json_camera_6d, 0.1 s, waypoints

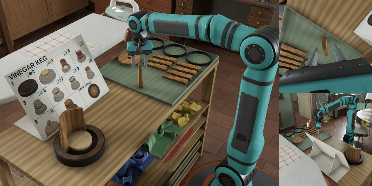R 0 -129 1516, -1 79 61, -98 10 -15, 48. Camera 938, 0 -80 -60
{"arm": {"position": [0.000, -0.129, 1.516], "rotation": [0.177, 0.601, -0.779, -0.984, 0.100, -0.146], "gripper": 0.048}}

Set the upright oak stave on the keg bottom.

{"arm": {"position": [0.000, -0.129, 1.516], "rotation": [0.175, 0.597, -0.783, -0.985, 0.103, -0.141], "gripper": 0.008}}
